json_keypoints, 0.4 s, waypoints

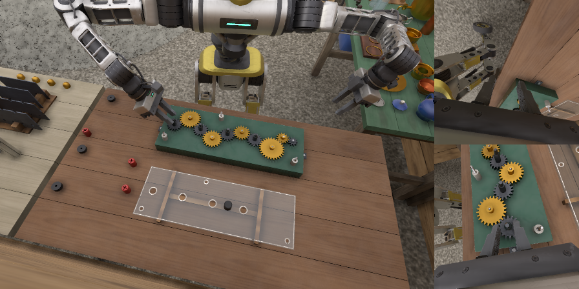R 330 -211 926, 7 57 -82, 99 -13 0, 26. L 275 357 960, -1 -37 -93, 100 -2 0, 42. Base. Camera 809 -50 1559, -51 0 -86, -4 100 2
{"right": {"points": [321.4, -280.1, 1024.1, 307.2, -208.3, 926.2, 353.2, -214.3, 926.1]}, "left": {"points": [276.2, 400.7, 1071.9, 306.1, 356.1, 960.2, 243.7, 357.5, 960.3]}, "base": [0.0, 0.0, 0.000]}

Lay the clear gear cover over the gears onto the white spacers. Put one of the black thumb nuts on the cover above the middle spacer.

{"right": {"points": [285.2, -343.3, 1059.3, 251.2, -294.3, 949.3, 321.6, -295.7, 949.5]}, "left": {"points": [340.3, 311.8, 1083.7, 382.3, 281.6, 971.0, 322.6, 263.0, 971.1]}, "base": [-0.6, 0.0, 0.000]}
